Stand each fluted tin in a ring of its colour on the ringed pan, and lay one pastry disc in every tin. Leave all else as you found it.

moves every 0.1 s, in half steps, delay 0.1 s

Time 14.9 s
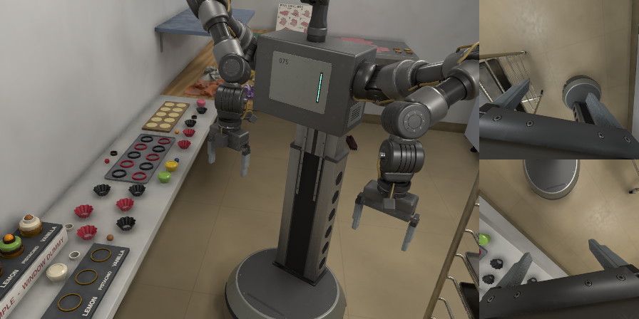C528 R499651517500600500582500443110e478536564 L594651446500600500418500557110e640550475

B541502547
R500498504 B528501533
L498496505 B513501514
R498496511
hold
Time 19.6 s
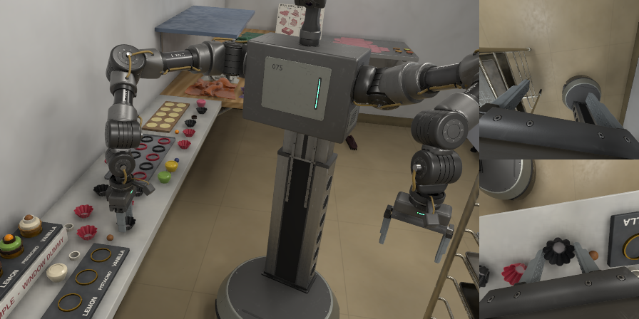C528 R425694504500600500495500400056e420588554 L605651437500600500412500547110e648550470

R500448504
R492430529500504500500
R482434558500512500500
R471452586500520500500
R466476601502524499500e452492600
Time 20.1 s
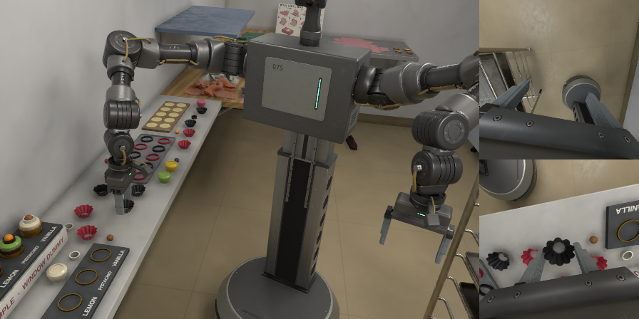C528 R423680511499600499489499401055e416579561 L605651437500600500412500547110e648550470

R464494608502526499500e453514608
R464500608502528499500e460514609
R465500605500528500500
R464500608500530500500
R464500608500530500500
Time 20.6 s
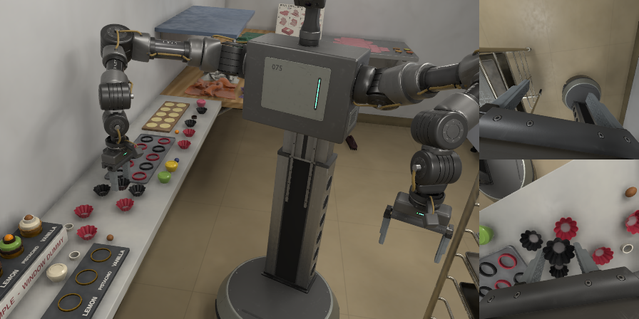C528 R414679538500600500466499406055e405580588 L605651437500600500412500547110e648550470

R465500610502528499500e489524616
R464500608502528499500
R464504608502528499500
R465510603500528500500
R470516595501526502500
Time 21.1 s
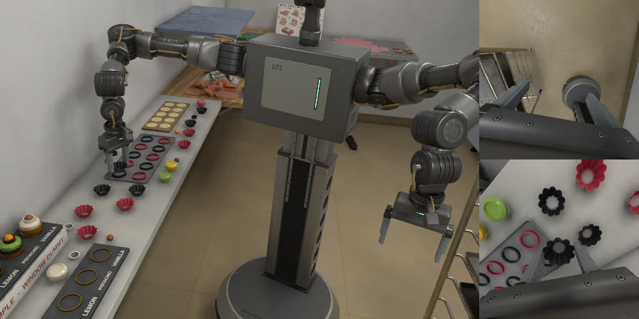C528 R404679565500600500444500417055e403585618 L605651437500600500412500547110e648550470

R475520576501522502500
R481520552501518502500
R490514525
hold
hold
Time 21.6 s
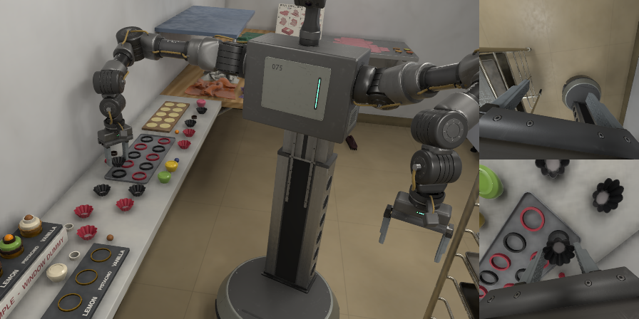C528 R400683580499600500432500427055e406590634 L605650437500600500412500547110e648550470

hold
hold
R501520502
R501538504499500498500
R501540502
